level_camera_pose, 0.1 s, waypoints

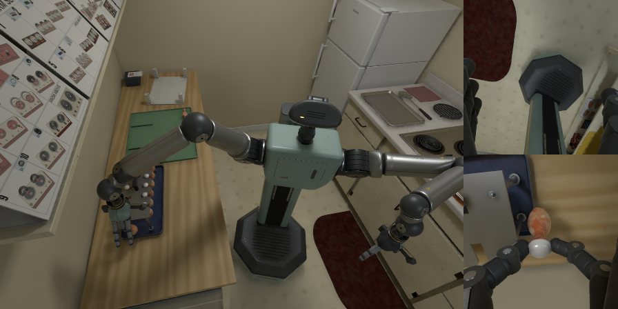R -407 910 458, -5 100 0, 15 1 -99, 19, tips 0 -20 144, 23 88 141, 0 16 146, -23 89 140. L 601 975 372, 0 100 0, -94 0 -34, 126, tips 0 76 145, 23 -74 147, 0 -74 147, -23 -74 147. Base. Camera 1106, 1 74 68, 100 -1 0
R398728364495600500515501401019t500500500i500500500m500500500r500500500 L650744343500600500406500466126t500500500i500500500m500500500r500500500 B500500500

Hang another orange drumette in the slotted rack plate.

R382727361498600500517501401004t500507498i500503498m500489496 L650744343501600500406501467126
